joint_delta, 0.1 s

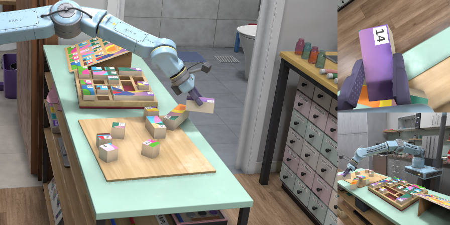R joints -20 75 -51 48 -104 -39 -11, 886 27 105, 67 -6 -74, -9 -100 0, 38. Torso joints 485. Base. Camera 678 -1659 763, 6 92 -39, 99 -3 10

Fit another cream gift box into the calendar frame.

R497475589503530496327494 B500500500
